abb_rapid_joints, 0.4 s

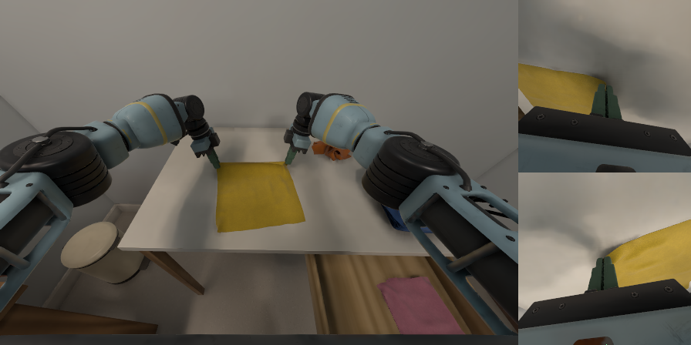R joints 112 3 -85 24 97 -86 -71, 683 -110 862, -7 22 -97, -100 -3 6, 2. L joints 115 15 -98 40 111 -82 -67, 662 154 860, -11 -26 -96, 99 -1 -11, 2. Torso joints 388. Base. Head 0 46. Camera 202 0 1292, 70 0 -72, 0 -100 0
T_ROB_R: MoveAbsJ [112.5,2.6,-85.4,23.5,97.2,-85.6,-71.5], vmax, fine, tool0;
T_ROB_R: g_MoveTo 1.6;
T_ROB_L: MoveAbsJ [115.5,15.0,-97.8,40.0,111.3,-82.3,-67.3], vmax, fine, tool0;
T_ROB_L: g_MoveTo 1.7;
Set_torso [387.8];
Set_base [0.0,0.0,0.0];
Set_head [0.0,45.9];

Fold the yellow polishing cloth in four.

T_ROB_R: MoveAbsJ [111.4,6.8,-86.9,34.5,94.0,-80.7,-68.9], vmax, fine, tool0;
T_ROB_R: g_MoveTo 4.1;
T_ROB_L: MoveAbsJ [115.5,14.9,-97.8,39.9,111.3,-82.4,-67.3], vmax, fine, tool0;
T_ROB_L: g_MoveTo 0.0;
Set_base [0.0,-0.1,0.0];
Set_head [-0.1,45.9];
